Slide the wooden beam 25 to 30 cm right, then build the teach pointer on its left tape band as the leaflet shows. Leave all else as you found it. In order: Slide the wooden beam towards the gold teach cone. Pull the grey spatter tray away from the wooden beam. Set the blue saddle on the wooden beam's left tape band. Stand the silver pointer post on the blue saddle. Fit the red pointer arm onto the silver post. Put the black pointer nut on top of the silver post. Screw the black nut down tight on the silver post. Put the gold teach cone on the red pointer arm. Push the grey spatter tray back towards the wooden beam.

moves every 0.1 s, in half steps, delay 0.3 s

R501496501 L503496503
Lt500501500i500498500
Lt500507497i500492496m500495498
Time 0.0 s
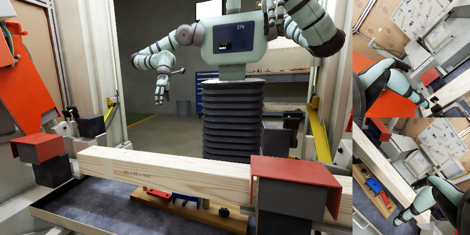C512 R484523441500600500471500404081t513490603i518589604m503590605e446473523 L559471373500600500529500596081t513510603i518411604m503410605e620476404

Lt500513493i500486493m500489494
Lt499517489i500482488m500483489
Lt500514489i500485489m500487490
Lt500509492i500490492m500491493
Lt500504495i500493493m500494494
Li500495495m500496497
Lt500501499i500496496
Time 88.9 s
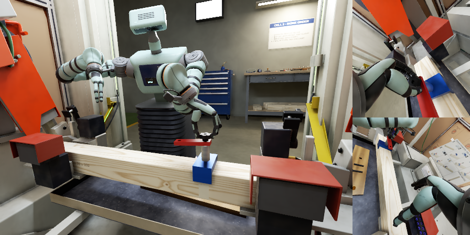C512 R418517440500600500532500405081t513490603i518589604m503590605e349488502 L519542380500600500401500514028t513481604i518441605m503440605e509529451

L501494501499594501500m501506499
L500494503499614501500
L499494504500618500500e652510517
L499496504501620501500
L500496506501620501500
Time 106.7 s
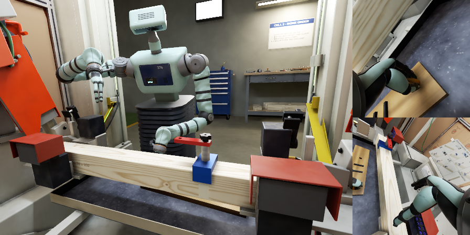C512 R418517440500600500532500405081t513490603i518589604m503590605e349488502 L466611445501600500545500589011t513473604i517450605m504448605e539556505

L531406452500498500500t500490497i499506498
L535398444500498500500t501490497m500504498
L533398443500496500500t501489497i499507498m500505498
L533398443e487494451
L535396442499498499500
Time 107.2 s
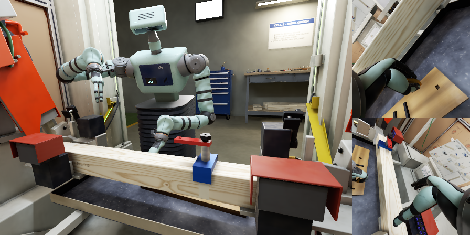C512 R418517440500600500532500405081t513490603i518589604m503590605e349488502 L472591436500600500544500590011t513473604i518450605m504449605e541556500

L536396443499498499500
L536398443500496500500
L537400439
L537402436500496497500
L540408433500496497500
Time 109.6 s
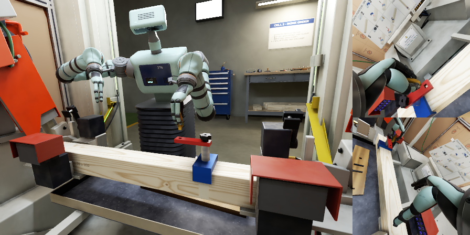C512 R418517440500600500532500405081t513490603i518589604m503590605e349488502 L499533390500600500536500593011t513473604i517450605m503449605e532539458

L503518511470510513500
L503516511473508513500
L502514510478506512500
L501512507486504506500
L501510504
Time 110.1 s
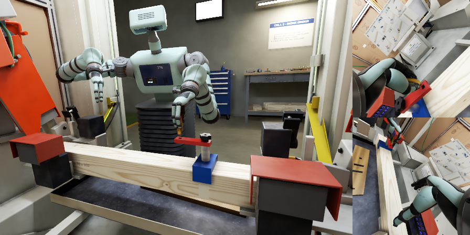C512 R418517440500600500532500405081t513490603i518589604m503590605e349488502 L499538391490597478541524588011t512473604i517451605m503449605e541546471

L501506504
L501502507503500500500
L499498501514500494500
L496496493525500488500
L494498489532500484500
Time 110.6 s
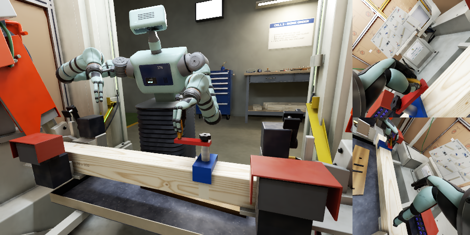C512 R418517440500600500532500405081t513490603i518589604m503590605e349488502 L499541392487595473542530586011t512473604i517451605m503449605e543549476

L494498489531500486500
L499498493520500491500
hold
L501496501
hold
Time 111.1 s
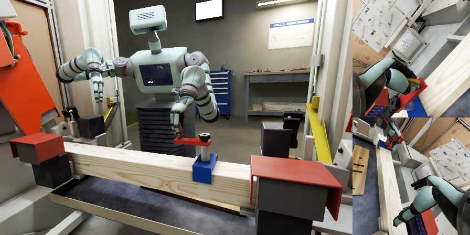C512 R418517440500600500532501405081t513490603i518589604m503590605e349488502 L498541390498600496544504590011t512473604i517451605m503449605e538543465

hold
L500502503
L500508503
hold
hold
hold
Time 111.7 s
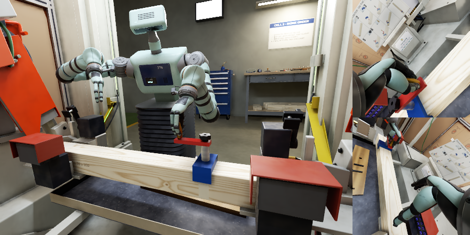C512 R418517440500600500532500405081t513490603i518589604m503590605e349488502 L498543390498600498544503590011t512473604i517451605m503449605e538543464

L501498501
L499500501t500491497i500505498m500503498
Lt500497499i500502499m500501499
L501496501t500501500i500499500m500499500
Lt500501500i500499500m500499500
L501492501t500502500i500498500m500498500
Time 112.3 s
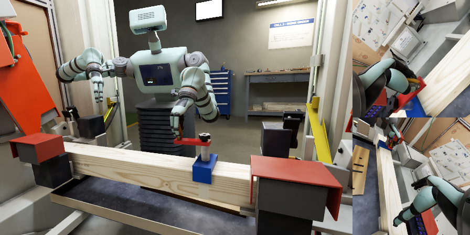C512 R418517440500600500532500405081t513490603i518589604m503590605e349488502 L498543390498600498544503590011t512473604i517450605m503449605e538543464

L501484501t500502500i500498500m500497500
L500472503t500506500i500493500m500494500
L500448503t500509500i500489500m500491500
L499432507t500507500i500491500e480478469
L492448537500498500500e476494490
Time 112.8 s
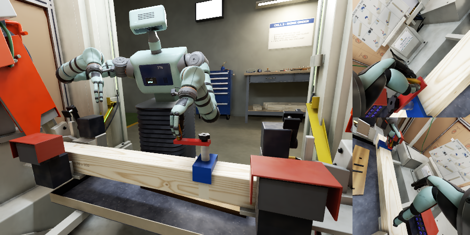C512 R418517440500600500532500405081t513490603i518589604m503590605e349488502 L498541390498600498544503590017t512476604i517447605m503446605e537542463

L484476571501496499500
L480500598503494497500
L477518612504492499500
L477532612506492500500
L481542605506494500500e518536573
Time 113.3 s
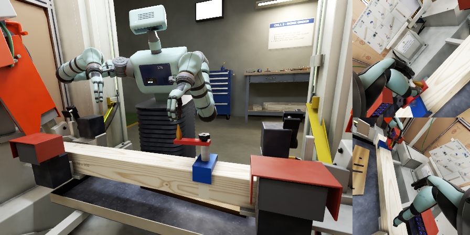C512 R418517440500600501532501405081t513490603i518589604m503590605e349488502 L496531401499600497542503591034t512484604i517437605m503438605e533544465

L490556596506496503500e546530579
L498570588509498506500t500501500i500499500m500499500e558526590
L505582578510498507500e569516595
L509594571509498508500e582502599
L513600563510500510500
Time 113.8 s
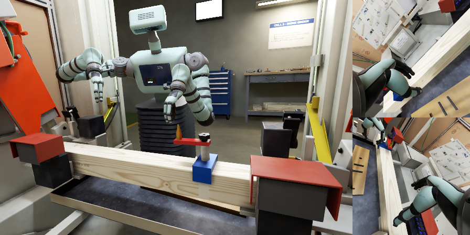C512 R418517440500600500532500405081t513490603i518589604m503590605e349488502 L491541427499600500537501593034t512484604i517437605m503437605e536552482

L516604558510500510500
L518608556509500511500
L519608558509500511500
L520608556507500510500
L518606556507500510500
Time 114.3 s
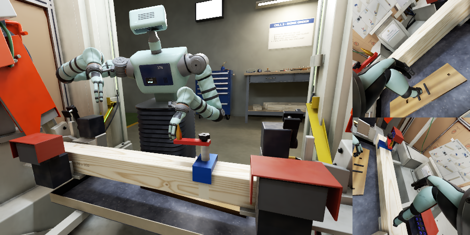C512 R418517440500600500532500405081t513490603i518589604m503590605e349488502 L494570447490599509535495593036t512485604i518436605m503437605e560551514

L518600554507500510500
L518594548507500510500
L512578534504500507500
L504560516
L499542499
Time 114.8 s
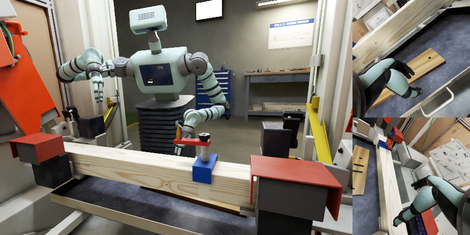C512 R418517440500600500532500405081t513490603i518589604m503590605e349488502 L499599462482597516536491593036t512485604i518436605m503437605e569544528

L496526487
L491510475
L485500461
L481498448t501500500
L475496437t501492500
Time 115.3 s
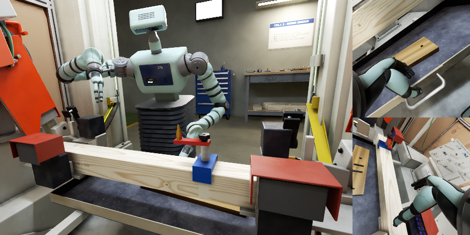C512 R418517440500600500532500405081t513490603i518589604m503590605e349488502 L499613463479596517536491593036t512485604i518436605m503437605e566546525

L472494428t501481500e478518431
L474494430t500476499
L480494446t500474499
L487494465t500472498
L493494482t501473497
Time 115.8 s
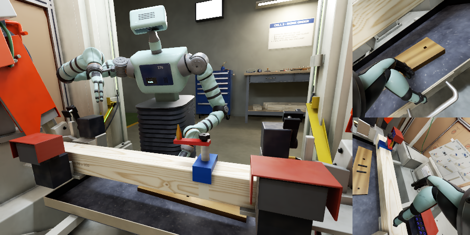C512 R418517440500600500532500405081t513490603i518589604m503590605e350488502 L493613448480596518536491593052t513501604i518436605m503437605e561550511

L496494490t501474496
Lt501475496
Lt501474495
L499494496t501473495
L501488501t502472495
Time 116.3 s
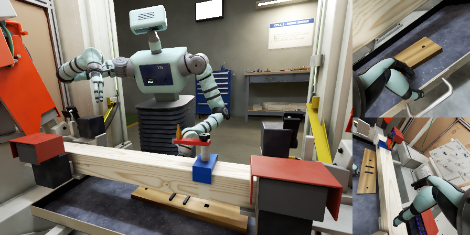C512 R418517440500600500532500405081t513490603i518589604m503590605e349488502 L491613443480596518536490593043t512492605i518436605m503437605e560551507

L504478507t502474495i500497500m500497500
L504450513
L506420517
L510416527t500504501i500494500m500494500
L512422531t499515503i500501500m500501500
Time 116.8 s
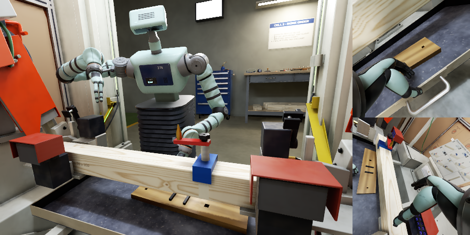C512 R418517440500600500532500405081t513490603i518589604m503590605e349488502 L492608445479596517536491593028t513475603i518434605m503434605e562550510

L509440525t499523504i500497500m500496500
L506462517t499522502i500493500m501493500
L503480508
Lt500509500m500495500
L501496501m500498500
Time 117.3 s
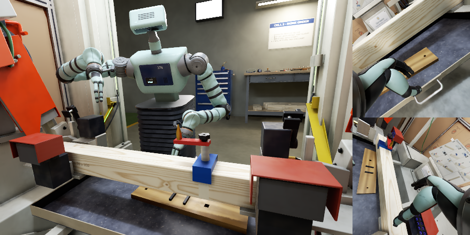C512 R418517440500600500532500405081t513490603i518589604m503590605e349488502 L494591451479596517536491593046t513488605i518430605m503429605e566548515

hold
hold
hold
hold
hold
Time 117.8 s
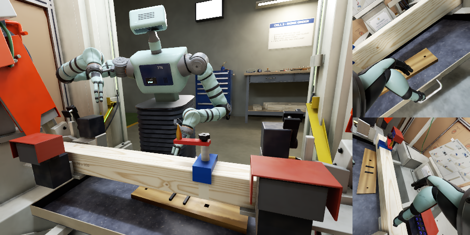C512 R418517440500600500532500405081t513490603i518589604m503590605e349488502 L494590451479596517536491593060t513497605i518424605m504424605e567547516

hold
hold
hold
hold
hold
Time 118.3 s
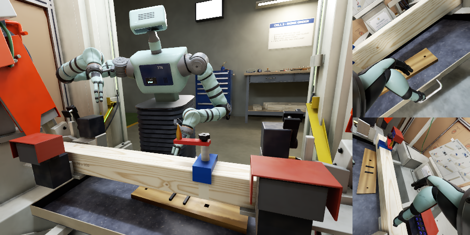C512 R418517440500600500532500405081t513490603i518589604m503590605e349488502 L494590451479596517536491593060t513497605i518424605m504424605e567547516

done
